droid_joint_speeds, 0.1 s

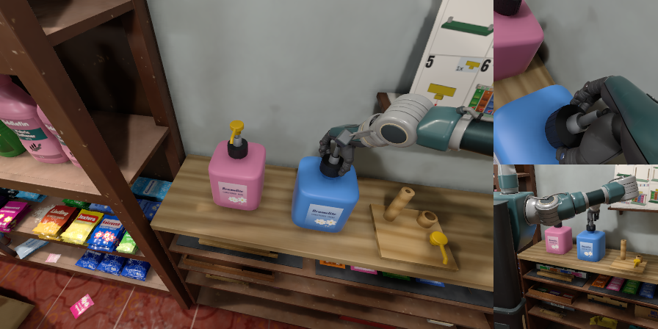R joints 113 60 -123 104 79 -41 30, 582 -222 215, 1 0 -100, 94 34 1, 57, tips 15 10 124, 24 82 125, 6 82 125, -10 40 66, -22 39 59. Torso joints 777. Base. Camera 135 -4 650, 71 1 -71, 1 -100 0

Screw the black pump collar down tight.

[0.02, 0.00, 0.00, 0.04, -0.14, -0.07, 0.24, 0.49, 0.000, 0.011, 0.000, 0.000, -0.015, 0.000, 0.000, -0.016, 0.000, 0.000, 0.000, 0.000, 0.000, 0.000, 0.000, 0.000, 0.000, 0.000, 0.00]
